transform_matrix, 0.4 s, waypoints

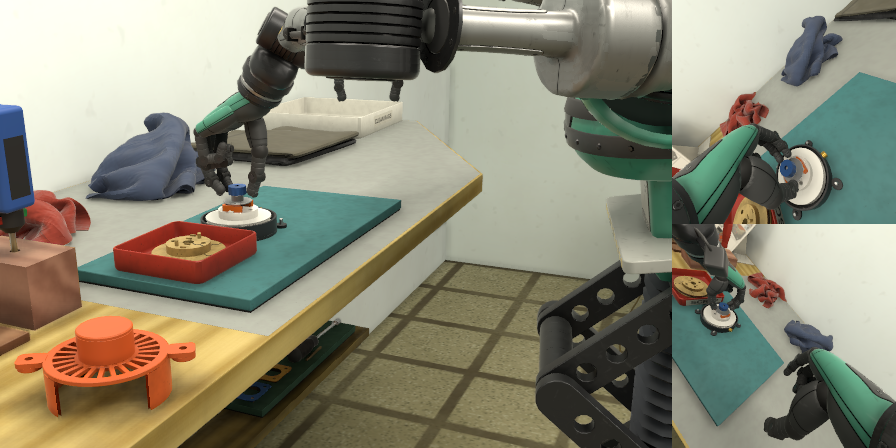R 429 -217 179, 0 1 -100, 99 16 0, 44, tips 15 6 125, 15 87 125, 7 43 74, -10 40 66, -22 39 60. L 559 22 84, -1 0 -100, -96 28 1, 32, tips 15 -23 124, 24 -70 125, 6 -71 126, -10 -40 64, -21 -39 59. Base. Camera 170 1009 339, 24 -93 -28, -97 -24 -2
right matrix: -0.159 0.987 0.001 0.429 0.987 0.159 0.007 -0.217 0.007 0.002 -1.000 0.179; gripper: 0.044; thumb: 0.015 0.006 0.125; index: 0.015 0.087 0.125; middle: 0.007 0.043 0.074; ring: -0.010 0.040 0.066; little: -0.022 0.039 0.060
left matrix: -0.284 -0.959 -0.015 0.559 -0.959 0.284 0.003 0.022 0.001 0.015 -1.000 0.084; gripper: 0.032; thumb: 0.015 -0.023 0.124; index: 0.024 -0.070 0.125; middle: 0.006 -0.071 0.126; ring: -0.010 -0.040 0.064; little: -0.021 -0.039 0.059
base: 0.000 0.000 0.000

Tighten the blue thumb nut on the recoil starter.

right matrix: -0.159 0.987 0.001 0.430 0.987 0.159 0.007 -0.217 0.007 0.002 -1.000 0.179; index: 0.015 0.088 0.125; middle: 0.007 0.043 0.073; little: -0.021 0.039 0.060
left matrix: 0.600 -0.800 -0.013 0.561 -0.800 -0.600 -0.003 0.021 -0.006 0.013 -1.000 0.084; index: 0.024 -0.071 0.125; middle: 0.006 -0.072 0.126; ring: -0.010 -0.040 0.066
